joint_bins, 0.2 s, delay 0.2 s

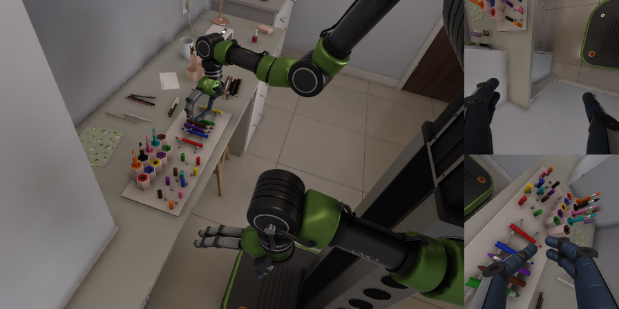R joints 17 13 74 8 -103 -68, 523 -240 113, 22 67 -71, 63 46 63, 12, tips 0 -16 146, 12 14 146, -12 14 147. L joints 1 -42 140 0 -110 0, 246 221 206, 47 0 -88, -88 0 -47, 126, tips 0 75 145, 12 -74 147, -12 -74 147. Torso joints 740. Base. Camera 230 463 785, 13 -65 -75, -95 -31 11

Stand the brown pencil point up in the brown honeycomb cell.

114 122 132 88 149 110 26 128 128 128 128 128 128 128 128 128 128 128 128 128 128 128 255 128 128 128 128 128 128 128 128 128 128 128 128 128
